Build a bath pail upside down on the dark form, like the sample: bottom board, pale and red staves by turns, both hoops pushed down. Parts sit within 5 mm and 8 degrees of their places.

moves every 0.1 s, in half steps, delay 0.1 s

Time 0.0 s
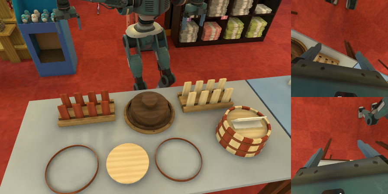C544 R390648544500600500591501541110e462592523 L571636531501600500591499542110e618599586

hold
R497498497499500504500
R492494491498502510500
R476480479498506530500
R455460460497508557500
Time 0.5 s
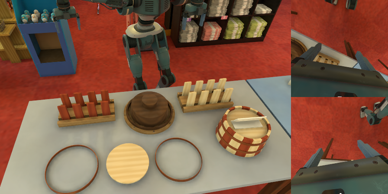C544 R387646542489599499591511539110e465594522 L571636531501600500591499542110e618599586

R443440439495506578500
R440426422491500590500
R450418406489494595500
R466418396489488592500
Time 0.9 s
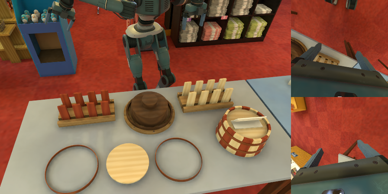C544 R375630526432573494567565536110e484611520 L571636531501600500591499542110e618599586

R485422388489482589500
R501430381489476586500
R518442379488472582500
R531456380489468578500
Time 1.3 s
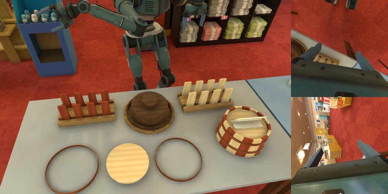C544 R375615501404517476508593535110e494639525 L571636531501600500591499542110e618599586

R543470387488466573500
R552482393488462571500
R560490402490460566500
R569498407490456564500
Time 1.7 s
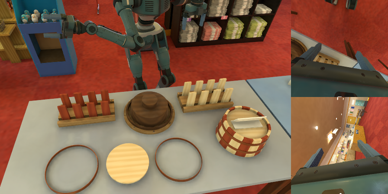C544 R386611478419466452452585521110e484670537 L571636531501600500591499542110e618599586

R579504417490452561500
R587512426491450559500
R597516436492446558500
R604518446495444555500
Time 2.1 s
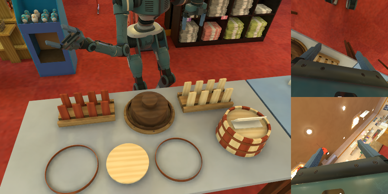C544 R405613462463435434418556490110e458687553 L571636531501600500591499542110e618599586

R611522456497442554500
R619524464498440552500
R626528474501438552500
R630532484505436551500
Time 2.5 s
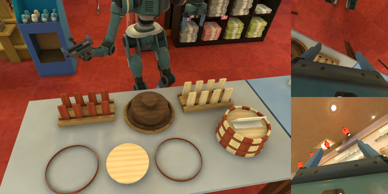C544 R427618454513429431414527456110e440686559 L571636531501600500591499542110e618599586

R633536495507436552500e408436486
R634540505508436554500e422426472
R633542515511436557500e441422460
R634544525514434560500
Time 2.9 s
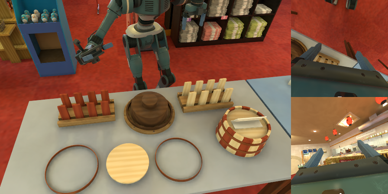C544 R460627455573452452445500416110e419670555 L571636531501600500591499542110e618599586

R628546536515436564500
R620548545515438569500
R606546548514444574500
R594542550512450575500
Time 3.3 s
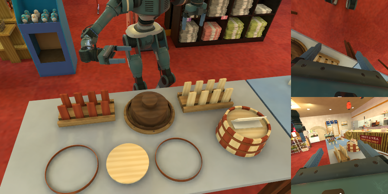C544 R487638465600499492492494400110e418653541 L571636531501600500591499542110e618599586

R580536550508456576500
R569530547502462576500
R556526543497470576500
R548524540489474575500
